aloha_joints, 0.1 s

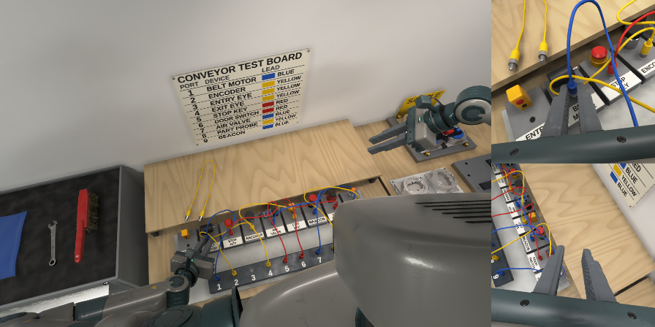R joints 110 86 -120 130 94 -47 -18, 474 -334 1188, 32 48 -82, 84 -54 1, 30. L joints 31 66 -100 129 -33 -50 92, 399 250 925, 69 -32 -65, -42 -91 0, 14. Torso joints 934. Base. Camera 78 122 1861, 54 -7 -84, -23 -97 -6
[0.538, 1.148, -1.740, 2.254, -0.575, -0.865, 1.604, 0.11, 1.921, 1.509, -2.099, 2.272, 1.647, -0.823, -0.317, 0.23, 0.934, 0.000, 0.000, 0.000]

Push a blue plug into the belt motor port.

[0.538, 1.146, -1.740, 2.249, -0.572, -0.861, 1.604, 0.00, 1.921, 1.508, -2.099, 2.270, 1.647, -0.822, -0.318, 0.23, 0.934, 0.000, 0.000, 0.000]
